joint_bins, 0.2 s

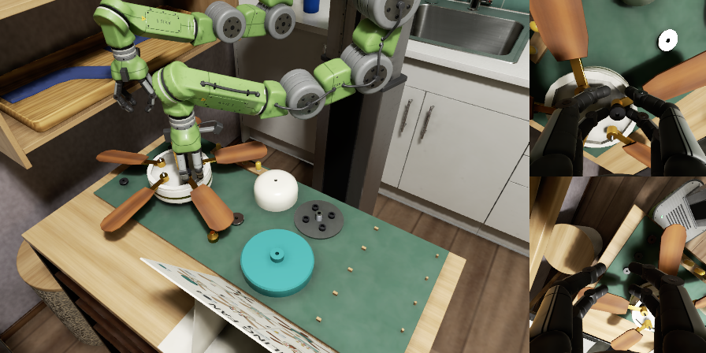R joints 4 3 85 25 120 148 -28, 555 -229 173, 0 1 -100, -81 59 0, 31, tips 19 -24 146, 18 23 147, -18 24 146, -18 -23 147. L joints -18 8 57 49 118 150 19, 543 46 110, 0 1 -100, 46 89 1, 18, tips 19 17 147, 18 -18 147, -18 -20 147, -18 19 147. Torso joints 732. Base. Camera 812 760 786, -41 -59 -69, -81 59 -3

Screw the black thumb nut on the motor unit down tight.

128 128 128 128 128 128 128 63 128 128 128 128 128 128 128 128 128 128 128 128 130 126 140 113 139 115 59 15 128 123 126 128 135 125 128 134 125 128 122 125 128 128 128 128
